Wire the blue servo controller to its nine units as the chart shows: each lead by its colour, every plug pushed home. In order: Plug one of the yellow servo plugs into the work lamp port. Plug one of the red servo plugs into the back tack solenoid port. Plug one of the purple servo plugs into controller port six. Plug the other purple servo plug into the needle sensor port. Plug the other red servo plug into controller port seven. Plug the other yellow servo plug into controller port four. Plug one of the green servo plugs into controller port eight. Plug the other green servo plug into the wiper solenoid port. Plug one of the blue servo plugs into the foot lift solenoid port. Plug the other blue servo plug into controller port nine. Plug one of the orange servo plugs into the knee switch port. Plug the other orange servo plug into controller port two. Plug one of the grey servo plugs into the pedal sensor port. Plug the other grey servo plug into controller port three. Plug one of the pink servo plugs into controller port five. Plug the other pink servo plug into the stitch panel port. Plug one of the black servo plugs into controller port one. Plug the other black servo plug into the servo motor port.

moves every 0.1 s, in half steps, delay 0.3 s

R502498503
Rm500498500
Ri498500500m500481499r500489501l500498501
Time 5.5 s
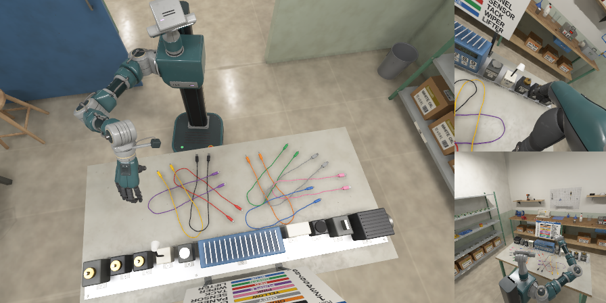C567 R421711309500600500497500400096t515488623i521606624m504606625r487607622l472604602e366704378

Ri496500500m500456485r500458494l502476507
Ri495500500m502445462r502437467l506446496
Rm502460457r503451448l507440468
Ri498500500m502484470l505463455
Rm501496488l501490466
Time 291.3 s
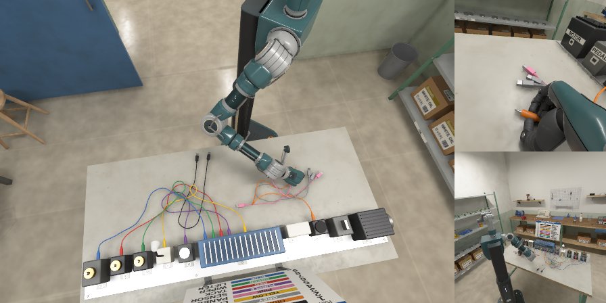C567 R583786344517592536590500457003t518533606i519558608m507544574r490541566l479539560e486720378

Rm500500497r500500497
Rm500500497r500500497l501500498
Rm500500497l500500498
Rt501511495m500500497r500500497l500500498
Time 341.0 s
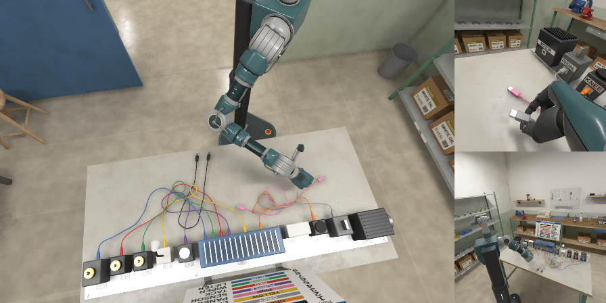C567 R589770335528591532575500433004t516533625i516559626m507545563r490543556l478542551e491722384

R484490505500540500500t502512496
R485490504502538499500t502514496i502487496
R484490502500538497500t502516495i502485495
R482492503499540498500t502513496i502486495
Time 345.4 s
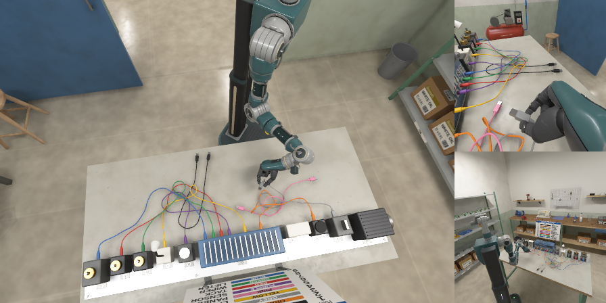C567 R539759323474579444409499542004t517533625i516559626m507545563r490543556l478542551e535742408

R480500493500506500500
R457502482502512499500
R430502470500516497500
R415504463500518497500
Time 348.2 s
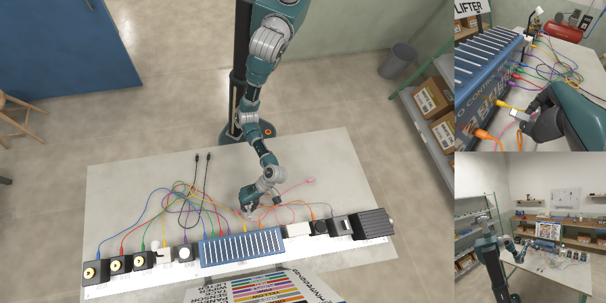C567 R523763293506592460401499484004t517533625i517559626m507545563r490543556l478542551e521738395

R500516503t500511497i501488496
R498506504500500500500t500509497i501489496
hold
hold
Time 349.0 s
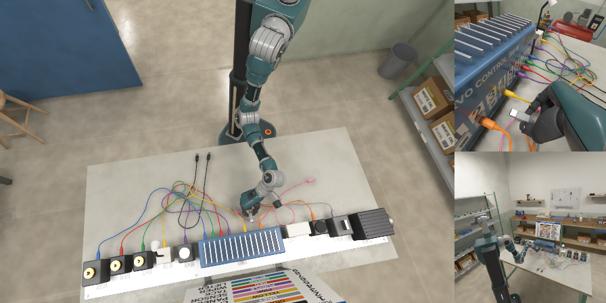C567 R525771291508591460402500479005t517532625i516558625m507545563r490543556l478542551e522738395

hold
hold
R500496493
R501496484
R502496476
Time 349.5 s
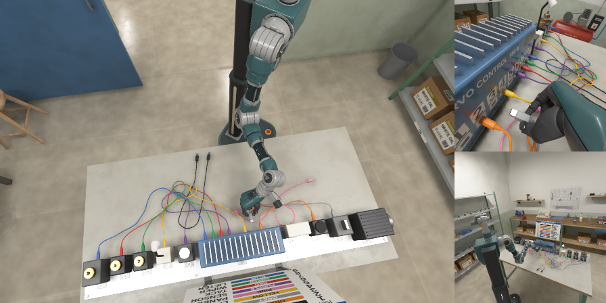C567 R525771291508591460402500479005t517532625i516558625m507545563r490543556l478542551e522738395

R503498473
R506498471
R504496472500500500500
R503496480
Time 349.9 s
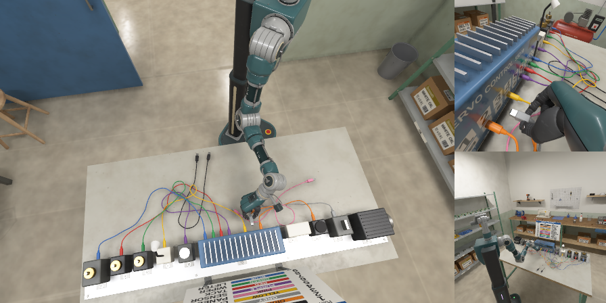C567 R525771287508591460402500479005t517532625i516558625m507545563r490543556l478542551e523737392

R502498489e497492482
R501498494
R500498497
R502498496
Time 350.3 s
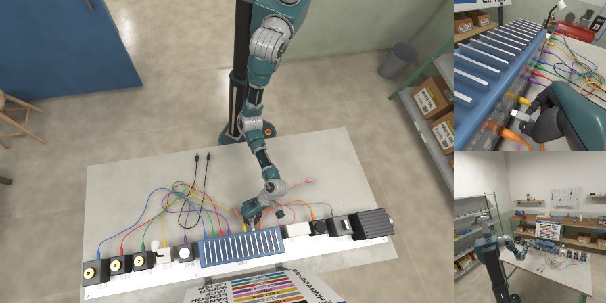C567 R526771281508592461402500479005t517532625i516558625m507545563r490543556l478542551e525735387

R502498496
Rt501512497i502488496
R502498499t501514496i502486495
Rt502516495i503484494
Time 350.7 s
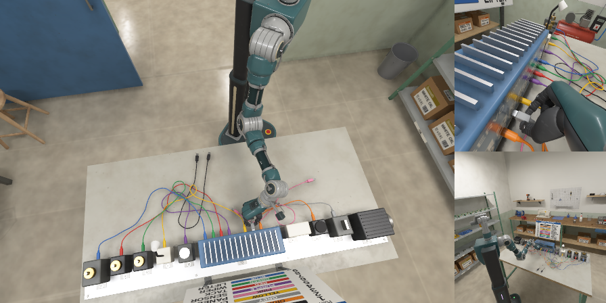C567 R526771280508592461402500480005t516532625i516558625m507545563r490543556l478542551e524735385

Rt502517494i503482493
Rt503523492i504477490
Rt505534485i507467482m500500501r500500501l500500501
R502498499t505538481i508463478
Ri507462477
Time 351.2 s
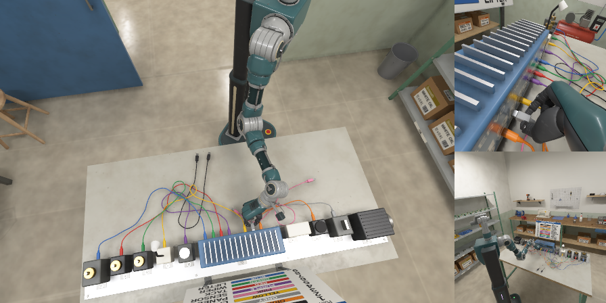C567 R526771280508592461402500480004t516533625i516558625m507545563r490543556l478542551e525734385

R502498499500502500500i508463478m500500499r500500499
R503498498500506500500l500500499
R503498498500508500500
R504498495499508498500
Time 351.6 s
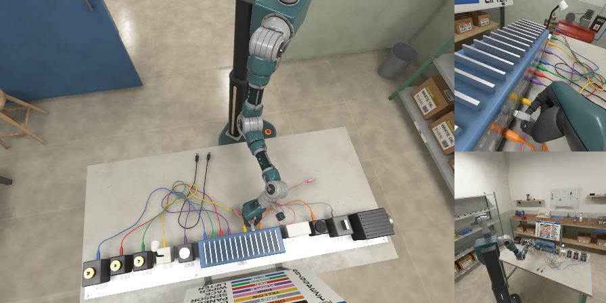C567 R526771280508592461402500480003t516534624i516558625m507545563r490543557l478542551e525734385

R504498492499510498500
R506498491498514501500
R507498490498518501500
R507498490500520500500t508536481
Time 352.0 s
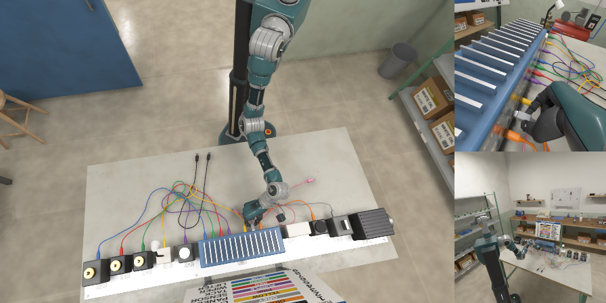C567 R527771280506592461401500484002t515535624i516559625m507545562r490543556l478542551e527734383

R508498487499520498500
R506498485
R507498482497504500500t511536482
R506496481
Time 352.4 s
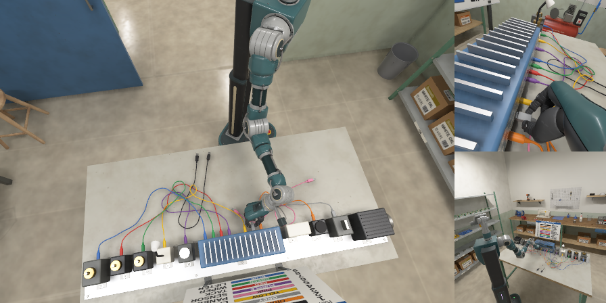C567 R527771279501592460400500496002t513535624i516559626m507545562r490543556l478542551e531732380

R506496481
Rt513534483
R505496486t508536481
hold
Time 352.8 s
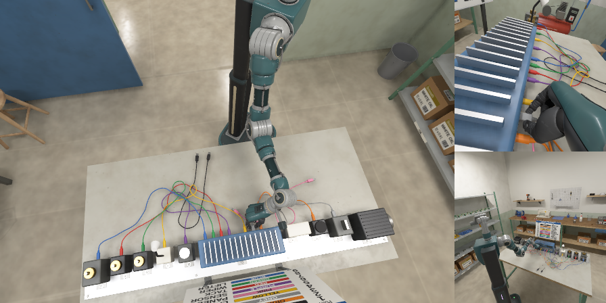C567 R528771277499592460400500502001t512536623i516560626m507545562r490543556l478542551e534730377

hold
R504498495
R500498500t512534482
R498498504
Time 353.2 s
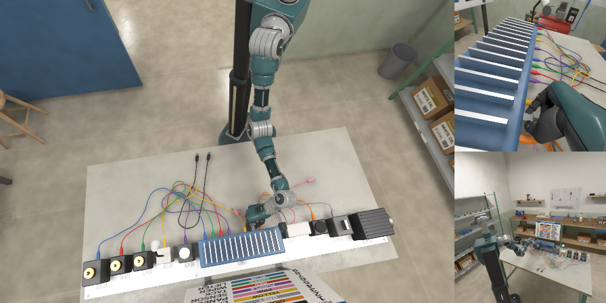C567 R528771276499592460400500503001t508537623i516560626m507545562r490543556l478542551e534730376

R496498505t510527488i506470485
R496498505500500500500t503510497i502489497
R498498504t499500500i500501500
Rt499500500i500502500
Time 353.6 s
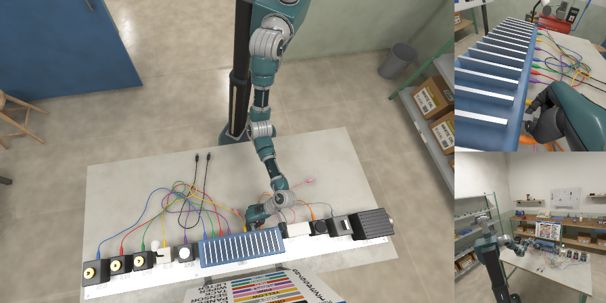C567 R528771276499592460400500502001t509537623i516560626m507545562r490543556l478542551e534731377

Rt499499499i499502499
Rt499499499i499502499
Rt501496500i499504500m500500502r500499502l500499501
Rt505495501i500502500
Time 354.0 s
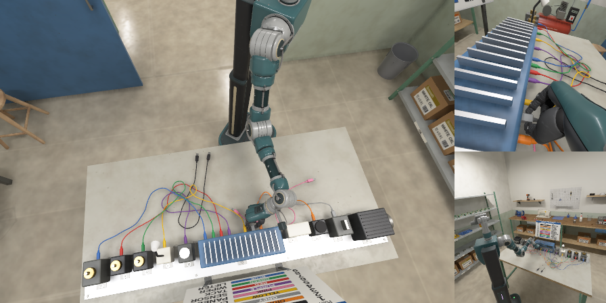C567 R528771277499592460400500502004t508534624i516562626m507545562r490543556l478542551e534731377

R499496506t506496501m500499507r500498506l500499504
R498482511t505499501m500497506r500499504l502497505
R497464522500498500500t503499500i500501500m499499507l501499506
R489454543500494500500m499500505r500500502
